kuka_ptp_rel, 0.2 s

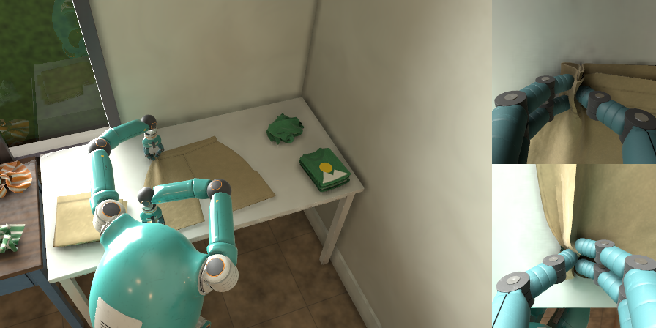R joints 126 2 -87 95 -86 75 -21, 246 197 24, 0 0 -100, 77 -64 0, 0, tips 0 -5 145, 12 9 145, -12 8 146. L joints 104 74 -93 64 -75 74 -29, 594 445 19, -1 1 -100, 77 -63 -1, 1, tips 0 10 145, 12 -8 146, -12 -9 146. Torso joints 399. Base. Camera -463 -561 1608, 59 28 -76, 46 -89 4

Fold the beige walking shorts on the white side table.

R: PTP_REL {A1 0.68, A2 0.91, A3 1.02, A4 0.66, A5 0.82, A6 0.78, A7 -0.14}
L: PTP_REL {A1 0.44, A2 0.00, A3 0.13, A4 -0.12, A5 -0.02, A6 0.56, A7 0.02}
L: GRIP(0.0)
